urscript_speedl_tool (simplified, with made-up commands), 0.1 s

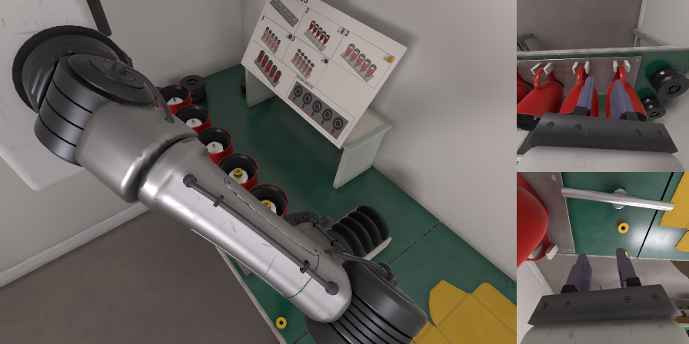R 93 777 333, 0 100 0, 76 0 -65, 42. L -409 691 814, 0 100 0, -39 0 92, 28. Base. Camera 1691, 0 78 63, 100 0 0

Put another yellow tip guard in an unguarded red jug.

right: speedl(in_tool([-0.016, 0.129, 0.233, 0.01, -0.01, 0.59]), a=5)
right: rq_move(142)
left: speedl(in_tool([0.000, 0.000, 0.000, 0.00, 0.00, 0.00]), a=5)
left: rq_move(179)
set_base([0.000, 0.000, 0.00])
